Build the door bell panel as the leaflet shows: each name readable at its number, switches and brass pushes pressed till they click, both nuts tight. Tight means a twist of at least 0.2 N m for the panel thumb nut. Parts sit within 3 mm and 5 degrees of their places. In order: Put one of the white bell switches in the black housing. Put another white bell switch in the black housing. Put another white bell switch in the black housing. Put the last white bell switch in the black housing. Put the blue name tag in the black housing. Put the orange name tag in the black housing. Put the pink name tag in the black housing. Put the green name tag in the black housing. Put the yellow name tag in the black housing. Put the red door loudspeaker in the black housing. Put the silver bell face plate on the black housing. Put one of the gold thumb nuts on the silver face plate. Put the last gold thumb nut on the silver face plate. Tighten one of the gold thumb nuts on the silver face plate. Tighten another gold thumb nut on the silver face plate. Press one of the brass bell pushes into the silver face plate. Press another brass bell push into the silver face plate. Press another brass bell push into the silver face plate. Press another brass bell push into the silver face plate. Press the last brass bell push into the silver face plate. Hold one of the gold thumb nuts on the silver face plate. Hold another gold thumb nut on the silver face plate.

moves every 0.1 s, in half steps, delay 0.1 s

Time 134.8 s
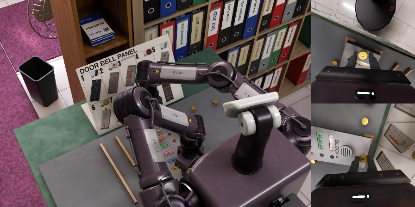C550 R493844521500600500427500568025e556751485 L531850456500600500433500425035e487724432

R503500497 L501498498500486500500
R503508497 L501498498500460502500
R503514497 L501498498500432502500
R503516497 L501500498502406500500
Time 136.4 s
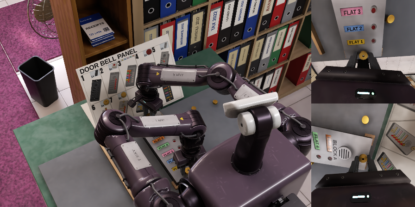C550 R494848521500600500427500568025e556753484 L531850456500600500583500555035e470750431

R503508495e490510494 L500498498500388500500e495512497
L500500500500388500500e498502499
Re494508493 L502500500500388500500e502496501
Re494508493 L501498498500386500500e500498500
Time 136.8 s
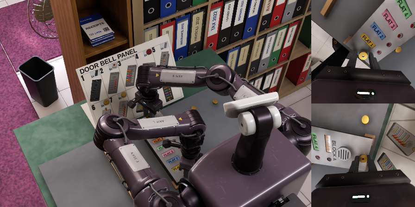C550 R494849521500600500427500568025e555754484 L531850456500600500512500599035e469752430

L501498498500388500500e502498500
L500500498500388500500e502500500
Re493506496 L500498500500388500500e500502500
Re493506496 L502498500500388500500e500502500
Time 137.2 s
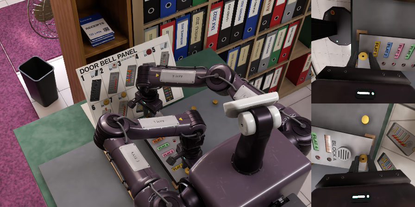C550 R494849521500600500427500568025e555753484 L531850456500600500432500573035e469752430

L501500498500396500500
L501500498500414500500
L501500498500440500500e495514497
L500498498500472500500
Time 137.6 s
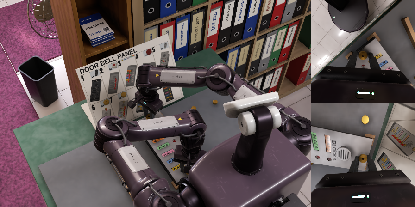C550 R494849521500600500427500568025e556753484 L531850456500600500401500517035e468755430

R503502497
hold
hold
L502500500500500500465
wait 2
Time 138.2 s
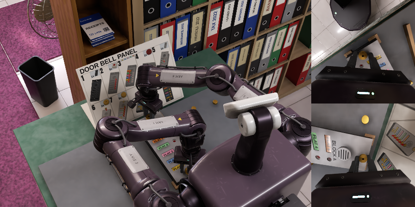C550 R494849521500600500427500568025e555754484 L531850456500600500401500514035e468755430

hold
hold
hold
R503502497500514500500 L500498498500514500500
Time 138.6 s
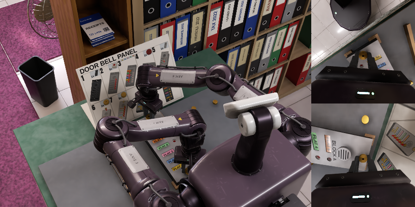C550 R494849521500600500427500568025e555754484 L531850456500600500401500514026e468755430

R503500497500540500500 L500498498500542500500
R501500496500568500500 L500498498500570500500
R501500496500594500500 L500498498500592500500e505470503
R501500496500610502500 L500498498500606500500
